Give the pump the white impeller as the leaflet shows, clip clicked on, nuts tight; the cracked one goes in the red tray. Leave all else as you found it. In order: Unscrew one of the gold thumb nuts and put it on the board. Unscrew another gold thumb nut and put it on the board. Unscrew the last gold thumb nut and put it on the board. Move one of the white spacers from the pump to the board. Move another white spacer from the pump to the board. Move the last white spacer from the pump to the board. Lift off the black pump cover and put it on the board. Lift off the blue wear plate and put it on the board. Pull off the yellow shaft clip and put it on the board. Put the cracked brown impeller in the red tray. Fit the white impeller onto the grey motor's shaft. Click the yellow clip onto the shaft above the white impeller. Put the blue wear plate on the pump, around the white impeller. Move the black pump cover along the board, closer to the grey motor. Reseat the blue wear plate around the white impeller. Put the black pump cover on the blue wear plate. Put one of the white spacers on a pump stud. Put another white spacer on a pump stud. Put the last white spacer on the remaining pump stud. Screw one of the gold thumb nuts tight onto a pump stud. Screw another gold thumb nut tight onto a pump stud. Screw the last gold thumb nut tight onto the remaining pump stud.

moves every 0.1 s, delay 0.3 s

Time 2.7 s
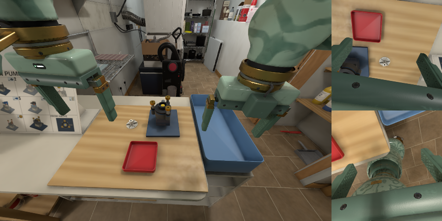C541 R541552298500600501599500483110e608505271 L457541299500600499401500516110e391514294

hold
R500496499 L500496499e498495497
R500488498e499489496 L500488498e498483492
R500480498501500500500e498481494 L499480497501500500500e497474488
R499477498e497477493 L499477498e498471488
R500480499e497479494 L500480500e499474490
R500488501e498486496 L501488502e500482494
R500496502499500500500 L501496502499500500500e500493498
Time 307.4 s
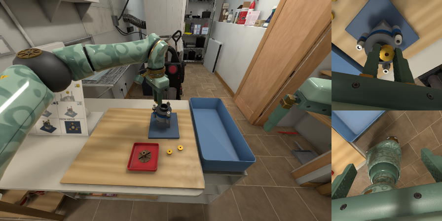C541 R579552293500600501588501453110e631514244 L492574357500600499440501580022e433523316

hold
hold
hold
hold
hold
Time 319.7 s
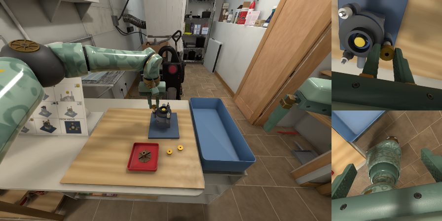C541 R579553293500600500588501453110e631514244 L487585360500600500400500500022e432519315

hold
L500500500500497501500
L500500500500484500500
L500499499500469500500
L499499499500454499500
L499499500501444499500
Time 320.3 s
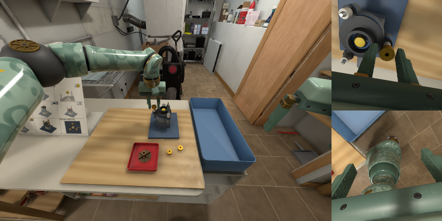C541 R579553293500600500588501453110e631514244 L487585359500600500400500495031e432519315

L499500500501440499500
L500500499500440499500
L501500499500439499500
L500499500500439500500
L500499499500439500500
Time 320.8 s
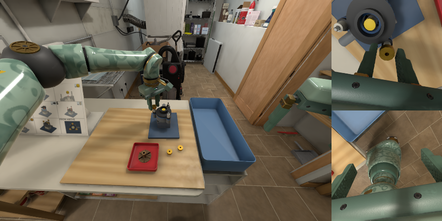C541 R579553293500600500588501453110e631514244 L487585360500600500435500424031e431519315

L500500499501439499500
L500500500501439499500
L500499500501439500500
L500499499500439500500
L500500499500439499500
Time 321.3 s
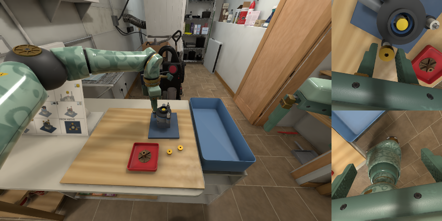C541 R579553293500600500588501453110e631514244 L487585359500600500550500413031e431521316

L499500499501439499500
L499500500501439500500
L500499500500439499500
L500500499500439499500
L500500499500439500500
